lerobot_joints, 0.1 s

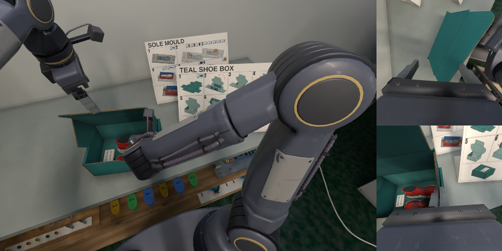R joints -43 21 10 125 -79 61 119, 404 -44 161, 74 -18 -65, -26 -96 -3, 2. L joints -28 20 4 70 -22 88 -53, 477 93 330, 22 -5 -97, -97 -13 -21, 104. Torso joints 471. Base. Head -21 50. Camera 43 -28 630, 59 -23 -77, -36 -93 0
{"right_j1.pos": -43.3, "right_j2.pos": 20.6, "right_j3.pos": 10.5, "right_j4.pos": 125.5, "right_j5.pos": -78.6, "right_j6.pos": 61.2, "right_j7.pos": 118.5, "right_grip.pos": 2, "left_j1.pos": -28.3, "left_j2.pos": 20.1, "left_j3.pos": 3.9, "left_j4.pos": 69.6, "left_j5.pos": -22.3, "left_j6.pos": 88.3, "left_j7.pos": -53.0, "left_grip.pos": 95, "t1.pos": 471.2, "forward.pos": 0.0, "left.pos": 0.0, "turn_left.pos": 0.0, "pan.pos": -21.4, "tilt.pos": 50.5}

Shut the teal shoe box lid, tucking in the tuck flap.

{"right_j1.pos": -43.2, "right_j2.pos": 20.5, "right_j3.pos": 10.5, "right_j4.pos": 125.4, "right_j5.pos": -78.4, "right_j6.pos": 61.1, "right_j7.pos": 118.4, "right_grip.pos": 0, "left_j1.pos": -28.7, "left_j2.pos": 14.1, "left_j3.pos": 4.0, "left_j4.pos": 79.9, "left_j5.pos": -24.1, "left_j6.pos": 79.4, "left_j7.pos": -50.5, "left_grip.pos": 95, "t1.pos": 470.8, "forward.pos": 0.1, "left.pos": 0.0, "turn_left.pos": 0.0, "pan.pos": -21.3, "tilt.pos": 50.5}
